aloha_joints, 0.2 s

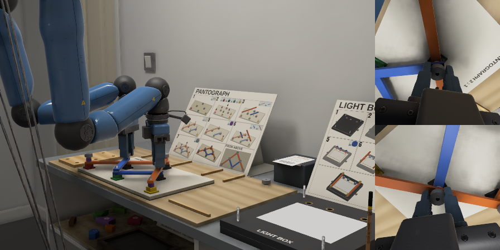R joints -11 -4 115 0 -111 -147, 397 -153 908, 0 0 -100, 38 92 0, 25. L joints -31 4 106 0 -110 147, 399 27 907, 0 0 -100, 90 45 0, 24. Torso joints 752. Base. Camera -429 -1256 1248, 64 75 -16, 76 -65 -1
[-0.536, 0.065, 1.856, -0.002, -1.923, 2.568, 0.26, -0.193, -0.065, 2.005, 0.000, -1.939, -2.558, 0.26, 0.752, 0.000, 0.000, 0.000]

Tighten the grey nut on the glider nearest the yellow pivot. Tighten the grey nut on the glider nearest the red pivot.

[-0.536, 0.065, 1.856, -0.002, -1.924, 2.467, 0.00, -0.193, -0.065, 2.004, 0.000, -1.939, -2.458, 0.00, 0.752, 0.000, 0.000, 0.000]
